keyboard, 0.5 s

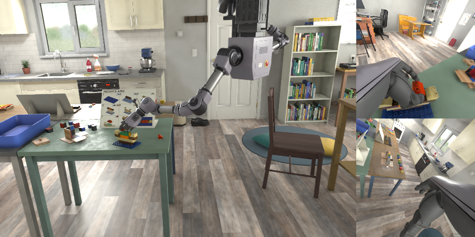R 485 103 2184, 0 100 0, -75 0 66, 96, tips 15 -12 123, 26 105 124, 5 106 125, -16 106 122, -40 102 103. L -364 559 1540, -60 73 33, 37 -11 92, 16, tips 15 -23 124, 22 -64 125, 5 -45 63, -12 -43 55, -28 -40 51. Base. Camera 668, -1 31 95, 100 3 0

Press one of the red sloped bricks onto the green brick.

L> d2 f3 w1 q1 l1 x16
